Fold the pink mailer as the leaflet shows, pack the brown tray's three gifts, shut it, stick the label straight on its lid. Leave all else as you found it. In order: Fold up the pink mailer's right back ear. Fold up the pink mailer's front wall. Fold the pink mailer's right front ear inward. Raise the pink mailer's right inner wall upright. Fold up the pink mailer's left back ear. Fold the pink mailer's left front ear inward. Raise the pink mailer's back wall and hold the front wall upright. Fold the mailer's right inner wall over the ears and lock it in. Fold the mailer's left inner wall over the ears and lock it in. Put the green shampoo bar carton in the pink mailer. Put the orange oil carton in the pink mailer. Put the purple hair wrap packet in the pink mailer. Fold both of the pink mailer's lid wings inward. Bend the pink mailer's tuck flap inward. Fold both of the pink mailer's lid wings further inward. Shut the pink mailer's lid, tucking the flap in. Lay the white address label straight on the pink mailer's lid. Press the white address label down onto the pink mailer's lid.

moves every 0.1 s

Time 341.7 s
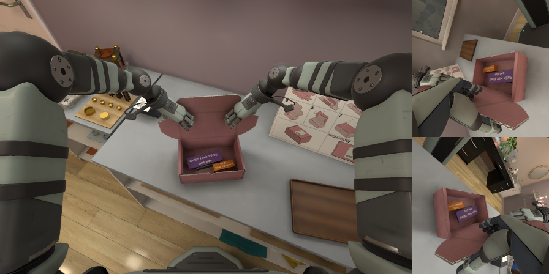C555 R532632360496595532415514450079t512490603i518581606m503583605r490586602e567547301 L474632354497595532407486533067t512499605i518421607m503418605r490417602e445539298 E500554

R504497494500509503500i500491500m500489500r500487501 L498498494501491497500t501504500m500511500r500506500
R504497494500511503500t501506502i500502500m500502500r500494501 L498497493500490497500i500500499m500505500r500506500
R503497494500512504500t502510503i500502501m500504500 L498497493500488496500i500502500m500504500r500506501
R502496494500513505500t502513503i500500501m500504500 L499497493501487495500t502491501m500501500r500508501
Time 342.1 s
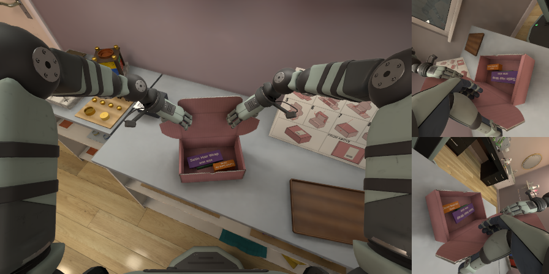C555 R533631358497595532408509463071t510496605i518579606m503580605r491584602e570543299 L474631351497595532402491519067t510505605i518424606m504426605r490420602e443535295 E500554

R501496493500514505500 L500497493501486495500i500503500
R500495493500516505500t503509501i500495500m500497500r498492500e514493492 L500497493501485495500t503491501r499508500
R499496493500517506500 L502497493500484494500t503493501i500503500m500502500r499508500
R498496494500518506500i500497500r498492500 L503498493500482494500t504493500i500504500m500503499r499508500
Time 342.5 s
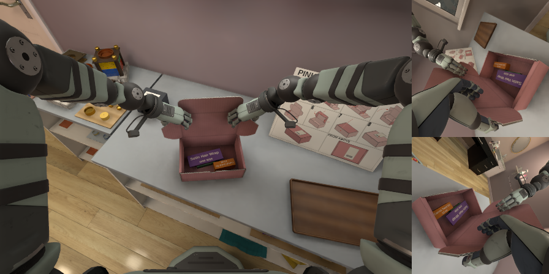C555 R532630355497595531401502484057t510506606i518574606m503578605r492582601e575540296 L475630349497595531400498498055t509495605i518428606m504427605r491424602e442531293 E500554

R497496494500519507500t503504500i500497500m500497500r498492501 L504498494501481494500t504492500i500505500m500504500r499508500
R494495495501519507500r498492501 L505498495501481494500t504492500i500505500m500504500
R493496495501519506500 L507497496501482493500t504491499i500506499m500505500r498509500
R492496496500517506500t503503500i500498500m500498500r498493500 L508498496501484494500t504489498i500507499m500506499r498510500
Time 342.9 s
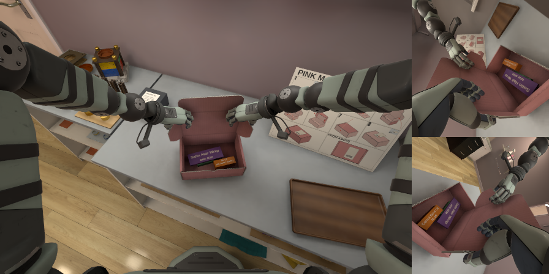C555 R530629353497595532401494510052t510509606i518571606m503576605r492575602e578537293 L477629348497595532404506472041t510487605i518434605m504432605r491430602e441528290 E500554

R490496496500515505500i500498499m500498499 L509498497501486495500t504488498i500509499m500508499r499510500
R489496496501512504500i500498499 L511498497501489496500t503492498i500507499m500508499r499511500
R489497495501508503500t503503499i500498499m500497500r498498500 L512498497500492497500t502496500i500504500m500506500r500509500
R488498495500503502500t503504499i500497500m500497500r498499500 L512499497t502499500i500502500m500504500r500507500
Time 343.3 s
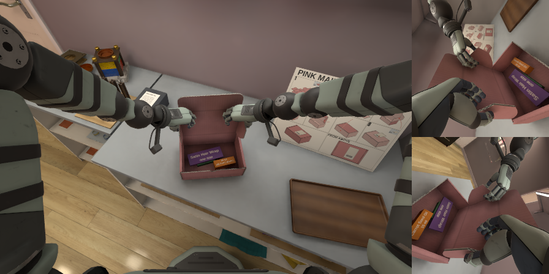C555 R526629352497595533404489524048t510510605i518569605m504573605r491568602e578535292 L482629347497595532410511458028t511482604i518442604m504441604r490442602e444527290 E500554

R488499495t503505499i500497500m500496500r498499500 L512499497500500499500t501506501i500493501m500495501r500493500
R488499496500499500500i500496500m500495500r499497500 L510500498t502510501i500489501m500490501r500490500
Ri500496499m500494500r499495500 L506500498500501500500t502513500i500487501m500487501r500489500
Rm500495500r499495500 Lt504511499i500490500m500490500r500491500
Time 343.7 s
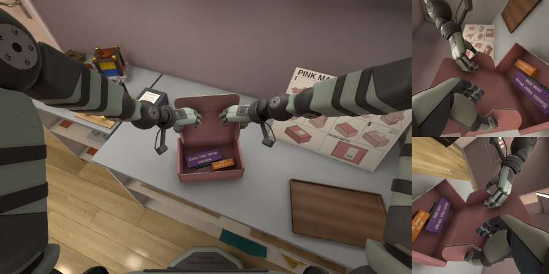C555 R523629351497595532403489524041t511512605i518564605m504567605r490563602e576535293 L485629347497595532410511459052t510495604i518431606m504431605r490434602e446527290 E500554

R498499498t502502499i500498500 Lt504507499r500489500
Rt502501499 L501499499t504503500r500489499
Rt502501500i500501501 Lt504500500r500491499
Rt502501500i500501500 Lt503498500
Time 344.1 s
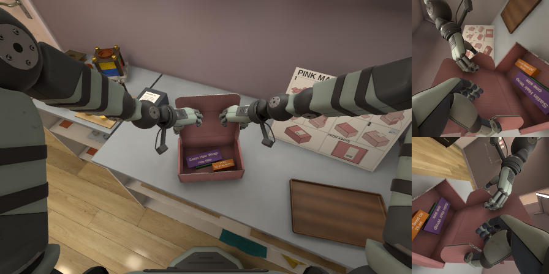C555 R523629351497595532403489523042t511510604i518563605m504565605r489560602e576535293 L485629347497595532409511459061t513501604i518427605m504427605r490423602e446527290 E500554

Rt502501500m500501500 Lt503496500
R499499499t502501500i500501500 Lt503496501r499499500
L501499499t502495501
R498498500 Lt502495501r499501500
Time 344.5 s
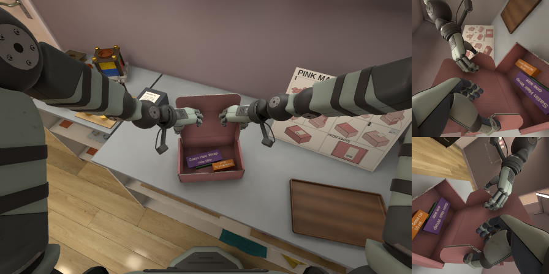C555 R523629351497595532403489523044t511508604i518564605m504566605r489560602e576535293 L485629347497595532409511459059t513498604i518427605m504427605r490423602e446527290 E500554

Lt502495500r499501500
Lt502495500r499502500
Lt502495500
Lr499502501
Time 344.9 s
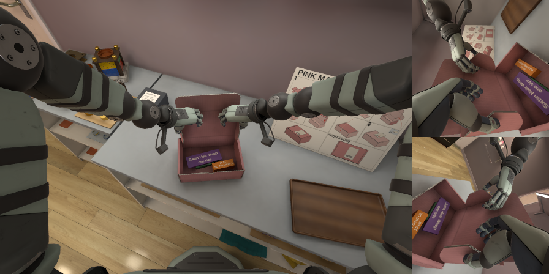C555 R522629352497595532403489523044t511508604i518565605m504566605r489560602e576535293 L485629347497595532409511459056t513495604i518427605m504427605r489424602e447527290 E500554

Lt501496500r499502501
Lt501496500r500502501
R503499498 L496500499r500502500
R510499499 L490500498
R517499498 L483499495
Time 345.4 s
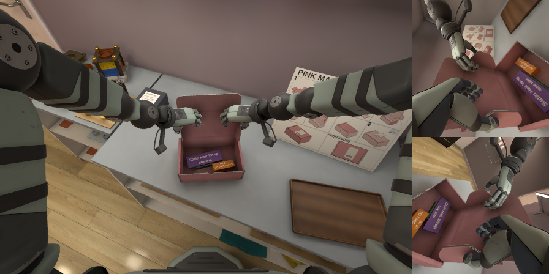C555 R524629351497595532403489523044t512508604i518565605m504566605r489560602e577535292 L484629347497595532409511459054t513493604i518427605m504427605r489427602e445527290 E500554

R522498495 L478499491r501500500
R522498491 L478498488
R519497490 L482497487
R513487490t500499500i500505500m500504500r500509500 L489487488t500501500
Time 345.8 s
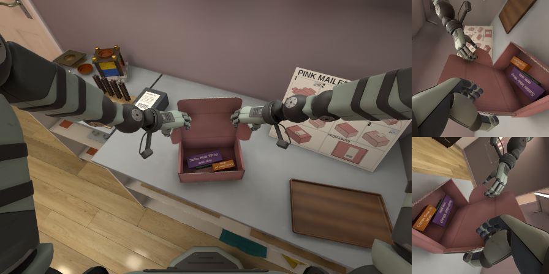C555 R533628349497595532403489523042t512510604i518565605m504566605r489560602e583534289 L475628343497595532409511459053t514492604i518427605m504427605r490427602e439525288 E500554

R506470491t500495500i500508500m500507500r500513500 L494471489t499502500
R502461490i500508500 L498460490t499503500
R501462490 L499461490
R501472493 L499472493
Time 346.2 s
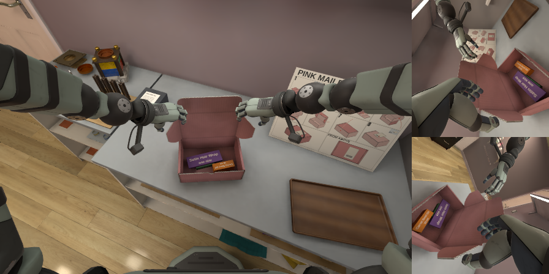C555 R535614346497594533403489523054t512506604i518573605m504572605r489572602e585525280 L474615339497595532409511459055t513494604i518427605m504427605r490427602e439515277 E500554

R501487498
R500498501 L499498501
hold
hold
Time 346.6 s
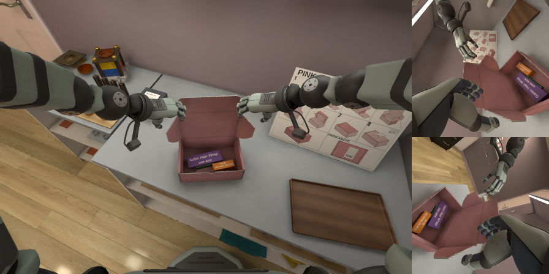C555 R535611345497595532403489524055t512505604i518573605m504573605r489573602e585523278 L474612339497595532409511459055t513494604i518427605m504427605r490427602e439514274 E500554

R500498497500500500500
R500498497
L500498497
hold
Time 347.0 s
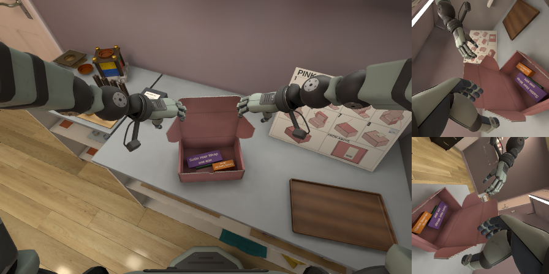C555 R535611345497595532403489524055t512505604i518573605m504573605r489573602e585523278 L474611338497595532410511459055t513494604i518427605m504427605r490427602e439514275 E500554

hold
hold
hold
R498499497501502501500 L495498493t500502500i500499500m500499500r500498500
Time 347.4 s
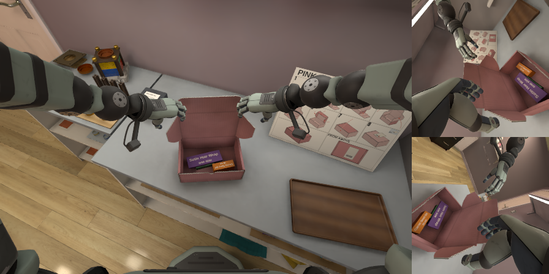C555 R535611345497595532403489524055t512505604i518573605m504573605r489573602e585523278 L474611338497595532409511459055t513494604i518427605m504427605r490427602e439513274 E500554

R497498496501504504500 L490497487t500505500i500495500m500495500r500495500
R495497494502506507500 L482496480t500508500i500492500m500492500r500491500
R494496493503509509500 L477495475t500510500i500491500m500489500r500490500
R492496492503511510500 L476495476500497498500t500511499i500492500m500489500r500491500
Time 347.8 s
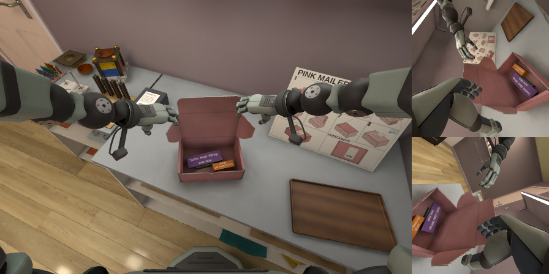C555 R533610344491593535407480532055t512505604i518573605m504573605r489573602e588524276 L467610331497595532410511459070t513502605i518419605m504419605r490418603e433511268 E500554

R492496492504512511500 L479497482500495495500t500509499i500494500m500491500r500493500
R492497492504512512500 L485499491500492492500i500495499r500494500
R492498492504512512500 L490501500499489489500
R492497492504512512500 L493502505499487488500
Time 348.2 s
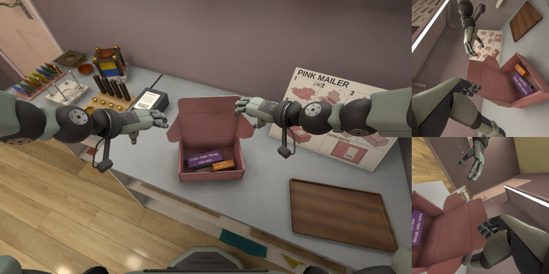C555 R530609341482589542419462546055t512505604i518573605m504573605r489573602e594527276 L461609327504595532417521449081t513511603i518412605m503410605r490410603e424512265 E500554

R492497492503512512500 L493502506499487488500
R491497491503512511500 L494502505500487487500
R491497490504512511500 L494502505500487487500
R492497491504512511500 L493502506500487487500
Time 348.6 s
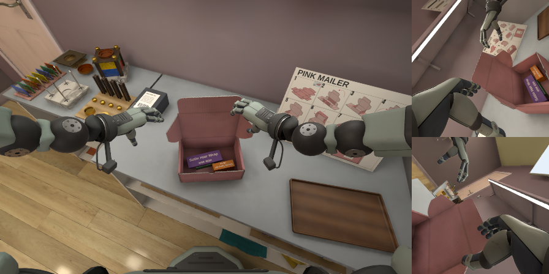C555 R526608338476583550437447557055t512505604i518573605m504573605r489573602e597532277 L459610330516593533433535434081t513511603i518411604m503410605r490410603e416517267 E500554

R494498493503511510500 L493502506499487487500
R495498495503508507500 L494502506499487487500
R497498496502505505500 L495502506500487488500
R498499497 L495503505500487488500
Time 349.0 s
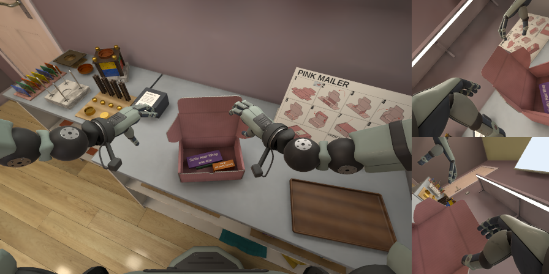C555 R524607336473578556451439562055t512505604i518573605m504573605r489573602e600539281 L457611333526589536455545422081t513511603i518411604m503410605r490410603e409523269 E500554

L495502505500487487500
L494502505500487487500
L494502505500487487500
L495503505500488487500
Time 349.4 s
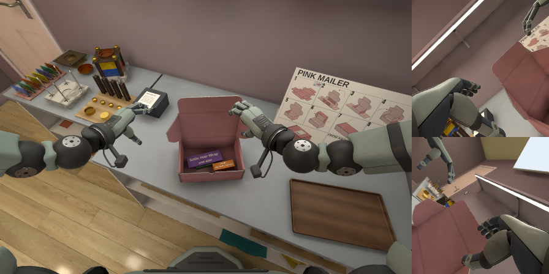C555 R523607336473578556451438562055t512505604i518573605m504573605r489573602e600539281 L455612336535584542480550416081t513511603i518411604m503410605r490410603e402530271 E500554

L495502505500487487500
L495502505499487487500
L495502505499487488500
L495502506500487488500
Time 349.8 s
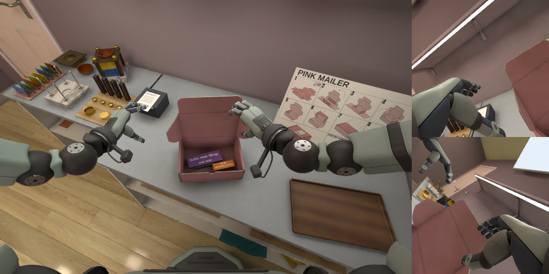C555 R523607336473578556451438562055t512505604i518573605m504573605r489573602e600539281 L452613339542577549507551414081t513511603i518411604m503410605r490410603e398537273 E500554

L495503505500487487500
L495503505500487487500
L495502505500487487500
L496502505500487487500
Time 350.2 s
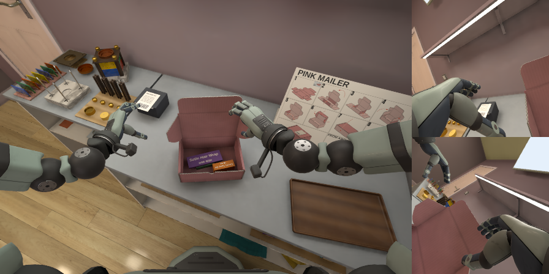C555 R523607336473578556451438562055t512505604i518573605m504573605r489573602e600539281 L450614342545569557533547418081t513511603i518411604m503410605r490410603e395545276 E500554

L496503505500488488500
L496503505500488488500
L496502505500487487500
L496502504499487487500
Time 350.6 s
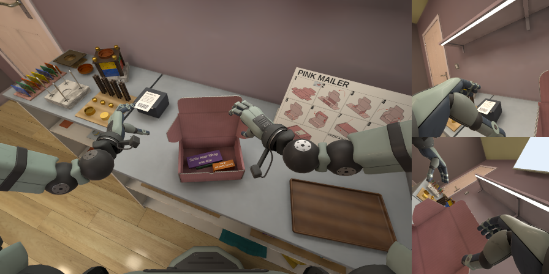C555 R523607336473578556451438562055t512505604i518573605m504573605r489573602e600539281 L448615345546560565556538426081t513511603i518411604m503410605r490410603e395553280 E500554

L496503504499487487500
L496503505500487487500
L496503505500487488500
L497502505500487488500
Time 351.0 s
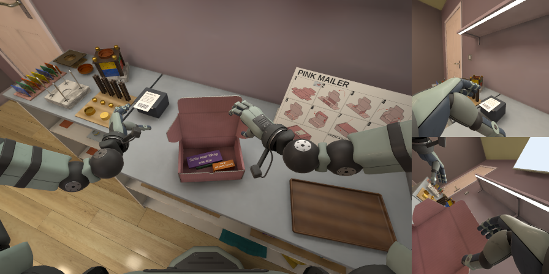C555 R523607336473578556451438562055t512505604i518573605m504573605r489573602e600539281 L446617348543553574575525439081t513511603i518411604m503410605r490410603e396557283 E500554

L497503504499487487500
L496503504499487487500
L493503504500487488500
L498507504500489489500e502523503
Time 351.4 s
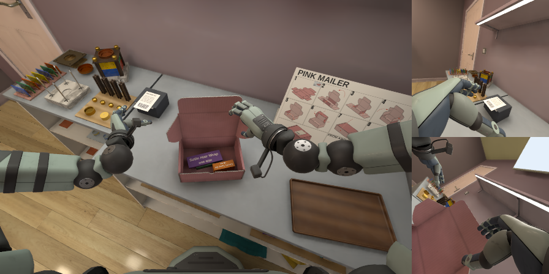C555 R523607336473578556451438562055t512505604i518573605m504573605r489573602e600539281 L444618351537546581589509455081t513511603i518411604m503410605r490410603e391572280 E500554

L503515506500491491500e508518510
L507525506500494494500e517511518
L510531506501497497500
L510527504
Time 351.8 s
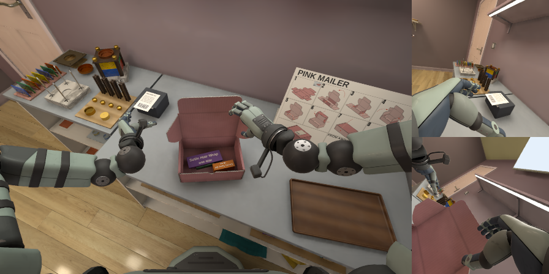C555 R523607336473578556451438562055t512505604i518573605m504573605r489573602e600539281 L446628354533542584593500464081t513511603i518411604m503410605r490410603e397576287 E500554

L508519502500500499500
L504511499
L501503498500500500500
hold
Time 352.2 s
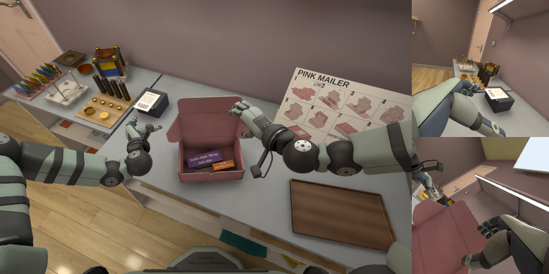C555 R523607336473578556451438562055t512505604i518573605m504573605r489573602e600539281 L448633355533542585593500464081t513511603i518411604m503410605r490410603e401578290 E500554

hold
hold
hold
L500500499
R501500499 L500501499
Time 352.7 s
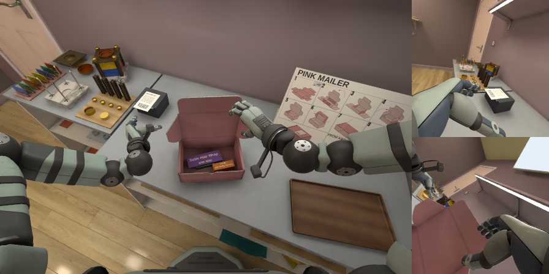C555 R523607336473578556451438562055t512505604i518573605m504573605r489573602e600539281 L448633355533542584593500464081t513511603i518411604m503410605r490410603e401578290 E500554

hold
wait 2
Rt504502501i500503500m500501501
Rt525515500i501513498m500508501r500504500
Rt543536490i503532489m500523501r499515499
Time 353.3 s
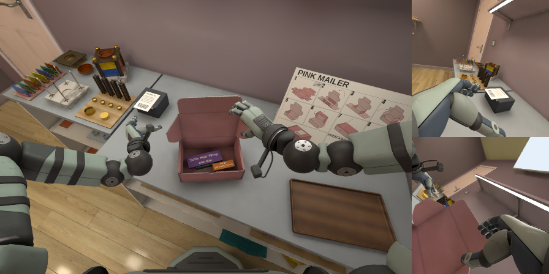C555 R523607336473578556451438562055t519508605i518577605m504575606r489574602e600540281 L448634355533542584593500464081t513511603i518411604m503410605r490410603e401578290 E500554

Rt543555474i504538482m500541491r498534492
Rt519563462i503530482m500542484r497539484
Rt495552465i502515488m500532481r497532482
Ri501506494
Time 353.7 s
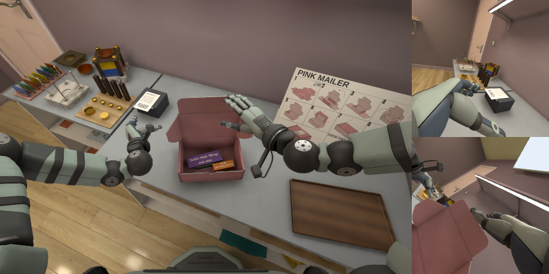C555 R523607336473578556451438562032t560573571i522615587m503621593r486614589e600540281 L448634355533542584593500464081t513511603i518411604m503410605r490410603e401578290 E500554

Rt489513491i501505494m500508493r499508493
Rt492504499
R498500502
R495501509m500501499r500501499
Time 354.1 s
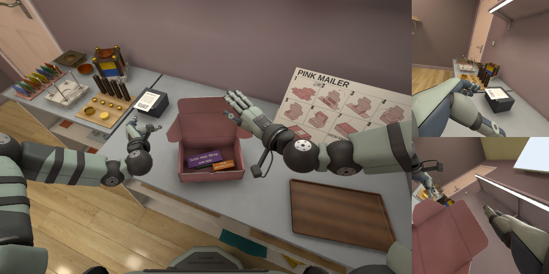C555 R523607337473578556451438562025t547587563i522620581m503629586r485622582e600539282 L448634355533542585593500464081t513511603i518411604m503410605r490410603e401578290 E500554

R490502518t499501500m500501498r500501498
R486504527t500501499e478499517
R484505530
R486506527m500501498r500501499
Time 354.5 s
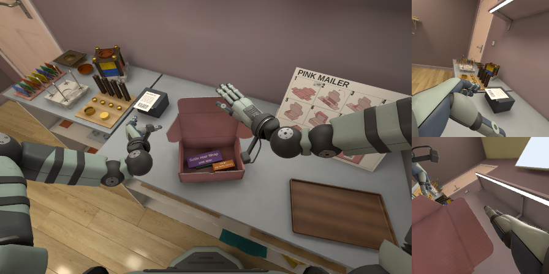C555 R518609347473578556451438562024t547587563i522620581m503628587r485621583e591539288 L448634355533542584593500464081t513511603i518411604m503410605r490410603e401578290 E500554

R490508519m500501498r500501499
R495511510t501500500
R498512503r500502498
R500509500
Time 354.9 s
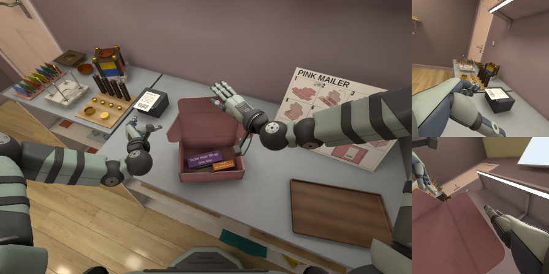C555 R515613353473578556451439562024t547587562i522620581m503627588r485622582e586542293 L448633355533542585593500464081t513511603i518411604m503410605r490410603e401578290 E500554

R501506499
Rt499500500
hold
hold
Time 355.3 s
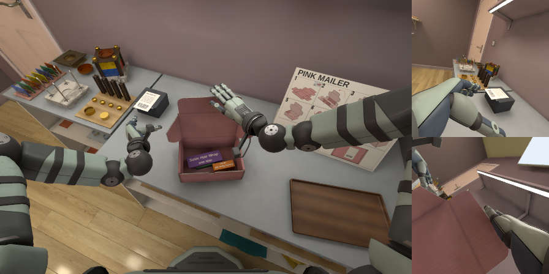C555 R515615353473578556451438562023t547587562i522620581m503627588r485622581e586543294 L448633355533542584593500464081t513511603i518411604m503410605r490410603e401578290 E500554

R501500497500501501500
R501501497
R500503496
R500503495
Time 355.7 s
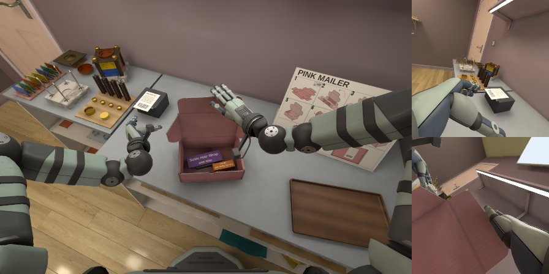C555 R515616352473578556452438562024t546587562i522620581m503627588r485622581e586544294 L448633355533542584593500464081t513511603i518411604m503410605r490410603e401578290 E500554

R501503494
R501502494
R500501495
R500501496
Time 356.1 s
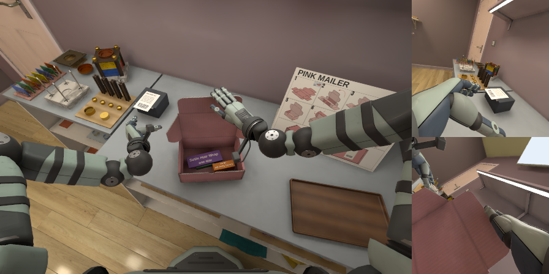C555 R515617350473578557452438562024t546587562i522620581m503627588r485622581e587545294 L448633355533542584593500464081t513511603i518411604m503410605r490410603e401578290 E500554

R501501497
R501500498
hold
hold
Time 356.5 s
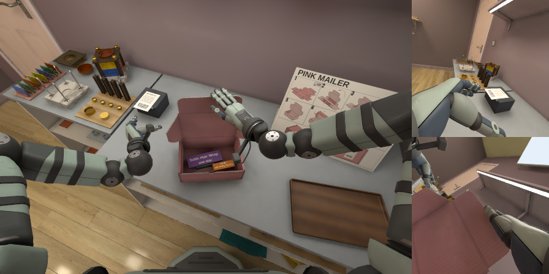C555 R515617350473578556452438562024t546587562i522620581m503627588r485622581e587546294 L448633355533542585593500464081t513511603i518411604m503410605r490410603e401578290 E500554

R500502493501500500500
R501506487
R502509482501500500500m500502498
R502511480501500500500i500499501m501501498
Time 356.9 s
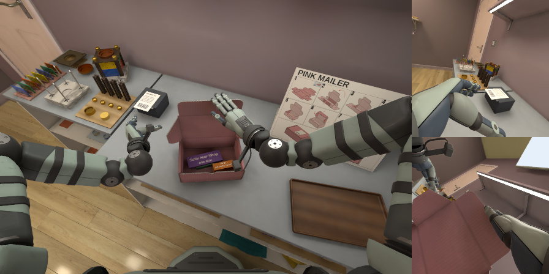C555 R515619345472576558452436561026t546587562i523622579m503630585r485623581e588549295 L448633355533542585593500464081t513511603i518411604m503410605r490410603e401578290 E500554

R502515480i500499501m501501499
R502518481i500499502m501500499r500499500
R502522483
R502526486m501498501r500498502
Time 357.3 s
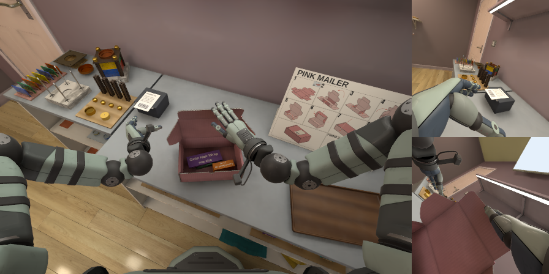C554 R515623339471574561454433559029t546587562i523624576m503633580r485626576e590560299 L448633356533542585593500464081t513511603i518411604m503410605r490410603e401579291 E500554

R502531489i500496505r500497504
R501533492i500496506m501496504
R500526495i499495506m501497503r499496504
R500519495m501497502r499497502
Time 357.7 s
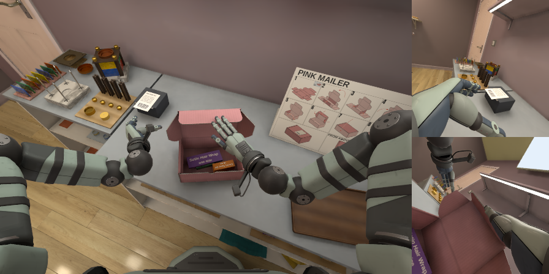C555 R516633335472576559453435560024t546587562i523620582m504629586r486621583e590572299 L448634355533542584593500464081t513511603i518411604m503410605r490410603e401579290 E500554

R500510495i499496504m501498500r499498501
Ri499498502r499499499
R501502498m500502496r499500498
Ri499500500m499502498r499500498
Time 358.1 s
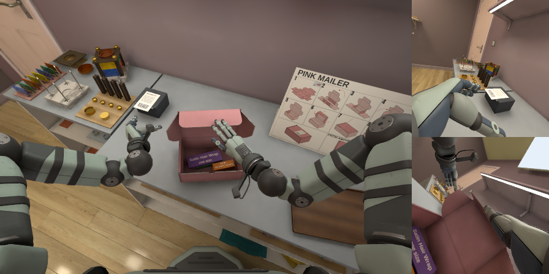C555 R516635335472576559452436560023t546587562i523618584m505628585r485619585e590575300 L448633355533542585593500464081t513511603i518411604m503410605r490410603e401578290 E500554

R500501499498500499500m499501500r500501496
R500500498493500499500i499500500m499499502r499502495
R499499496488500500500i499501499m500500501r500502495
R499502496485500500500r500500497
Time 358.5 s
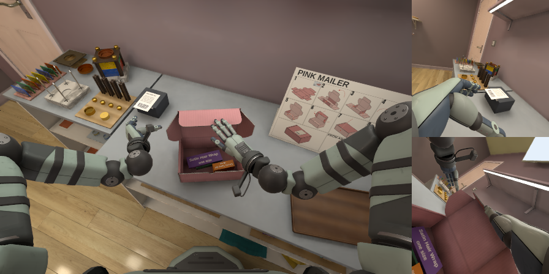C555 R515635334472582550452443567026t546587562i522621581m503630584r484622579e589567300 L448633355533542585593500464081t513511603i518411604m503410605r490410603e401578290 E500554

R500506498483500499500m500499501r500501498
R501510502484501498500r501500499
R501511506488501498500m501497503
R501507505493500499500r501499501
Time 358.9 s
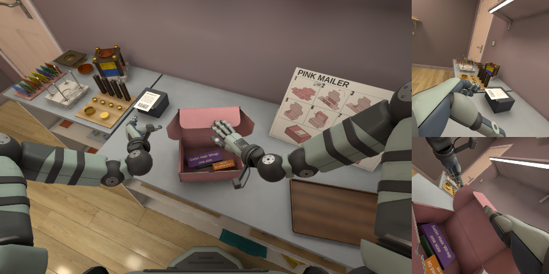C555 R516639335474591534451458576026t546587562i522620582m504631583r485623577e584552299 L448633355533542585593500464081t513511603i518411604m503410605r490410603e401578290 E500554

Ri500500499r500499502
Ri501500499m499497504r500499503
hold
Rm498496505r499499503
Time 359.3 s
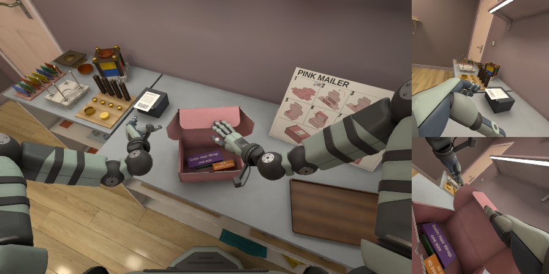C555 R516639335474591533451459577025t546587562i523620581m505631584r486623578e583551299 L448633355533542585593500464081t513511603i518411604m503410605r490410603e401578290 E500554

Rm498495505r499498503
Rr499498503
Rm498496505
R500498496501500500500m498496505r499498503
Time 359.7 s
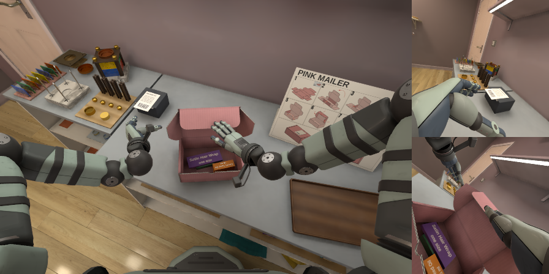C555 R516639335474591533451458577025t546587562i523620581m504629586r485622581e583551298 L448633355533542585593500464081t513511603i518411604m503410605r490410603e401578290 E500554

R500493493504500500500m498496504
R501484493508500500500m498497503r500498503
R502476496510500501500
R508471500507500501500
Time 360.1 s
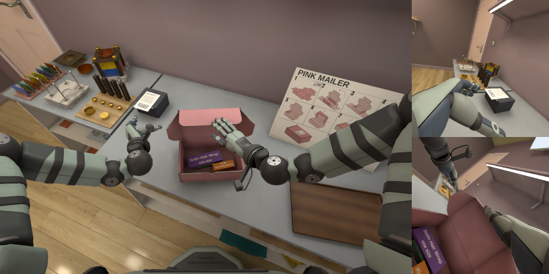C555 R517631333473586543451450571024t546587562i523620581m503627588r485620584e587552297 L448633355533542584593500464081t513511603i518411604m503410605r490410603e401578290 E500554

R515468504r500501499
R527469502497500500500m500501499
R537471499491500500500m501502497
R544473497488501500500m501503497r500501499
